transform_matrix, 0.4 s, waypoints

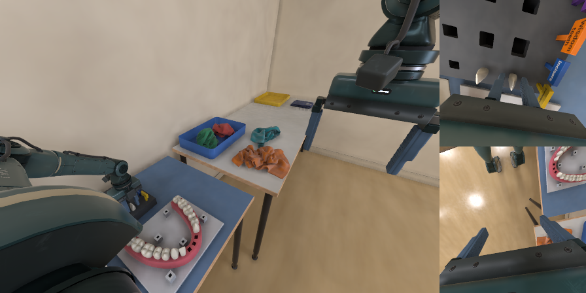R 417 6 493, 0 0 -100, 0 100 0, 110. L 261 630 63, -1 -1 -100, 100 5 -1, 33. Base. Camera 103 52 646, 70 49 -52, 58 -82 0
right matrix: -1.000 0.000 0.000 0.417 0.000 1.000 0.000 0.006 0.000 0.000 -1.000 0.493; gripper: 0.110
left matrix: -0.046 0.999 -0.009 0.261 0.999 0.046 -0.015 0.630 -0.014 -0.010 -1.000 0.063; gripper: 0.033
base: 0.000 0.000 0.000

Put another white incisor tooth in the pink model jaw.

left matrix: -0.047 0.999 -0.001 0.261 0.999 0.047 -0.008 0.630 -0.008 -0.001 -1.000 0.055
